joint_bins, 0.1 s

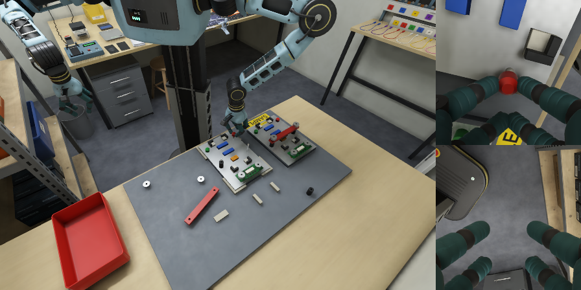R joints 65 72 -89 131 71 -82 113, 324 -256 193, -7 -6 -100, 61 -79 0, 31, tips 19 -23 131, 19 24 131, -19 24 131, -19 -23 131. L joints 45 86 -116 133 -148 53 -44, 146 317 58, -9 4 -100, -41 -91 0, 12, tips 18 14 130, 19 -15 130, -19 -5 130, -19 6 130. Torso joints 867. Base. Camera 810 428 716, -64 -19 -75, -27 96 -1

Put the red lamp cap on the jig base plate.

128 128 128 128 128 128 128 71 128 128 128 128 128 128 128 128 128 128 128 128 127 128 127 128 124 127 131 0 128 128 128 128 128 128 128 128 128 128 128 128 128 128 128 128
